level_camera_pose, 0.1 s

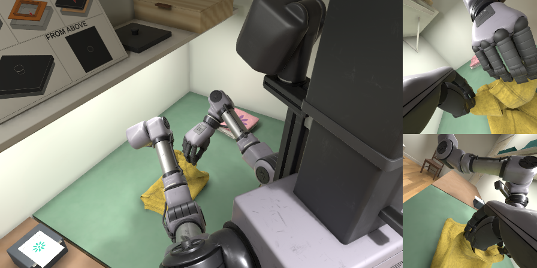R -16 787 860, -17 97 -17, -71 -24 -66, 0, tips 15 47 121, 21 58 125, 5 57 124, -11 53 122, -30 54 110. L -123 790 920, 7 98 19, -35 20 -91, 0, tips 16 -44 122, 21 -58 126, 5 -58 125, -11 -52 122, -29 -53 110. Base. Camera 938, 0 61 79, 100 -1 0
R496697465483597483429476434000t500500500i500500500m500500500r500500500l500500500 L469697480507598519465520409000t500500500i500500500m500500500r500500500l500500500 B500500500

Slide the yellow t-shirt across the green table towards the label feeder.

Rt503518491i499485494m500493497l500501500 Lt503479490i499517493m500508497l500499500 B480532501
